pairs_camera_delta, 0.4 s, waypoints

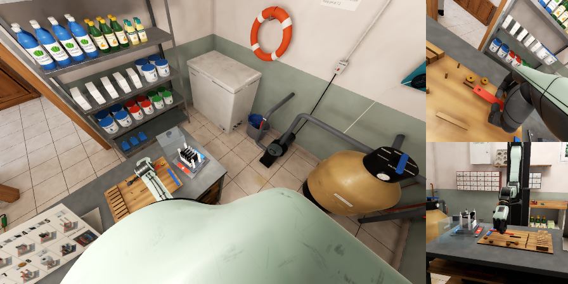R -430 201 945, 0 58 82, -59 -66 46, 6, tips 23 36 130, 25 69 131, 8 53 77, -13 50 69. Base. Camera 940, 0 -58 -82

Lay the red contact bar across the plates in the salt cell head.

position x=+52 y=-35 z=-15 rotation rx=+0.0 ry=+9.7 rz=+13.4 grip=-6 thumb thumb_x=+0 thumb_y=+4 thumb_z=-4 index index_x=+1 index_y=-8 index_z=-4 middle middle_x=+0 middle_y=+1 middle_z=-2 ring ring_x=+0 ring_y=+2 ring_z=-1 | base forward=+0 left=+0 turn_left=+0.0
